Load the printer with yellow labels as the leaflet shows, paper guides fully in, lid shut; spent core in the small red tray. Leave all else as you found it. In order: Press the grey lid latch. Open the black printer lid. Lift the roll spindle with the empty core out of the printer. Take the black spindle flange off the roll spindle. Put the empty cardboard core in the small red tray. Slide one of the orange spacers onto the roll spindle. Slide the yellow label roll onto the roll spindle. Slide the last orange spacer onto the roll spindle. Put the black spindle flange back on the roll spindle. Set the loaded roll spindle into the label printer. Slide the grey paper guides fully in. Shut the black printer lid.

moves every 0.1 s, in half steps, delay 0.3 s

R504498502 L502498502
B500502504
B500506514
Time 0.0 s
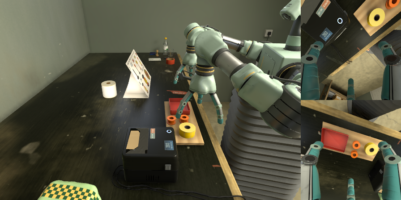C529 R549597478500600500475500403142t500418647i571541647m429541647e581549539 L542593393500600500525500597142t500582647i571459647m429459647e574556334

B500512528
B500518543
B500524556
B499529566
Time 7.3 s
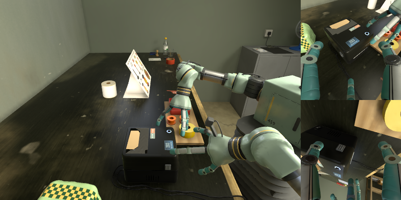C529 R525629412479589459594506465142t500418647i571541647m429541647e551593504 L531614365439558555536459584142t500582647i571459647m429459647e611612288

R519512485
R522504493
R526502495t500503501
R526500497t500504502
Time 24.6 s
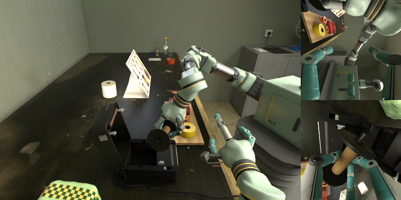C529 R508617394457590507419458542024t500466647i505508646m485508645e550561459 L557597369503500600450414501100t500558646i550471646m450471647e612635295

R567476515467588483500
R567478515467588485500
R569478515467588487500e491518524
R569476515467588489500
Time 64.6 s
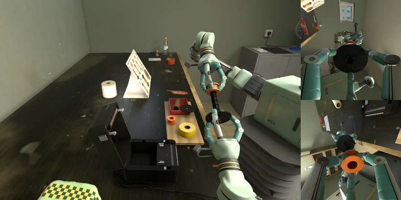C529 R559581416500562422553567553029t500481645i521513646m480512646e571574525 L558597385504458591448421466080t500547646i542475646m458475646e612660316

R504504502478500503500
R504502502478500503500t500515494i474488485m528486483
R504500498480500503500
R504500496484500501500
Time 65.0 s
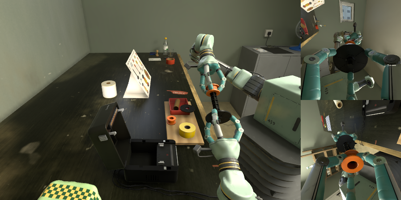C529 R559582416500559419553569550029t500481645i520513646m480512646e572576527 L558597385504458591448421466080t500547646i542475646m458475646e612660316

Li460520484m540520485
R502498496
hold
hold
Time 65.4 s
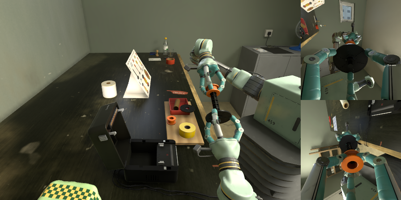C529 R559583416499550413552574542029t500481646i520513646m480512646e574581530 L558597385505458591448421466080t500547646i542475646m458475646e612660316

hold
R503506480
R502514460
R501522442
R501526436
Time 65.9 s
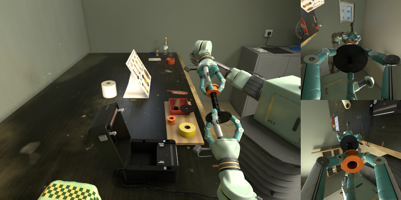C529 R559583416499548412552575541029t500481646i520513646m480512646e574582530 L558597385504458591448421466080t500547646i542475646m458475646e612660316

R501526434
R501526438
R501522444e468482457
R502518454
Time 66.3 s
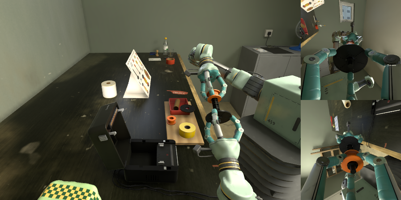C529 R559586408500548412552575541029t500481646i520513646m480512646e570580526 L558597385504458591448422466080t500547646i542475646m458475646e612660316

R503510468
hold
hold
hold
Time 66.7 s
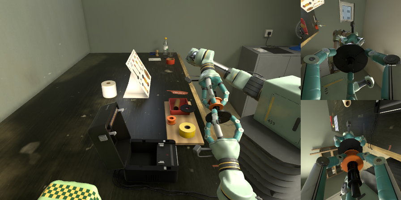C529 R558590400500548412552575541029t500481646i520513646m480512646e565578520 L558597385504458591448422466080t500547646i542475646m458475646e612660316

hold
R502498500t500511495i480491489m522490488
Rt500504499i493497497m508496497
Rt500499500i501500500m499500500
Rt500498500i501501500m498500500
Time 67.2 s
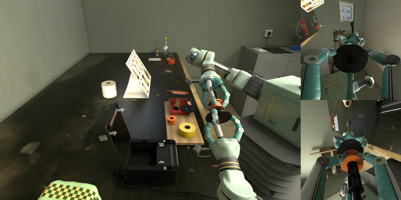C529 R558590399499548412552575541029t500481646i520513646m480512646e564577519 L558597385505458591448421466080t500547646i542475646m458475646e612660316

Rt500497500i502501500m498501500
R504496500t500496500i503502500m497502500
Rt500486501i511506500m490506500
R504494506t500479501i517509500m484509500
